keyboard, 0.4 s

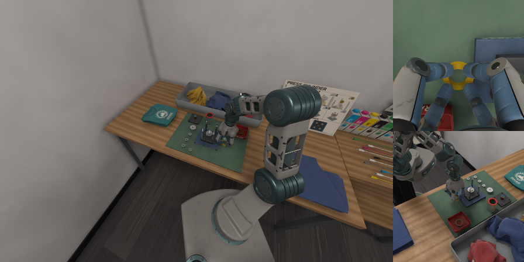R 179 666 486, 0 100 0, -37 0 93, 28, tips 0 -23 158, 23 0 158, 0 24 158, -25 0 158. Base. Camera 733, 0 76 65, 100 0 0

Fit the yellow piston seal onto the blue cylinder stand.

> a3 r81 w2 q11 x28
